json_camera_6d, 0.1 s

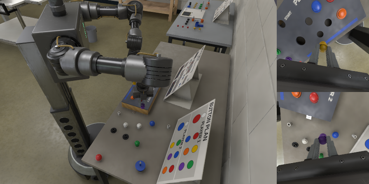R 25 67 1004, 1 71 70, 100 -8 6, 21. L -27 -84 1189, 0 70 71, -97 17 -16, 20. Base. Camera 907, -1 -71 -70
{"right": {"position": [0.025, 0.067, 1.004], "rotation": [-0.097, -0.699, 0.709, 0.995, -0.076, 0.062], "gripper": 0.021}, "left": {"position": [-0.027, -0.084, 1.189], "rotation": [0.233, 0.690, -0.686, -0.972, 0.168, -0.162], "gripper": 0.020}, "base": [0.000, 0.000, 0.000]}

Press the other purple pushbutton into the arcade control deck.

{"right": {"position": [0.025, 0.067, 1.004], "rotation": [-0.097, -0.699, 0.709, 0.995, -0.076, 0.061], "gripper": 0.000}, "left": {"position": [-0.009, -0.065, 1.191], "rotation": [0.233, 0.687, -0.688, -0.972, 0.172, -0.158], "gripper": 0.000}, "base": [0.000, 0.000, 0.000]}
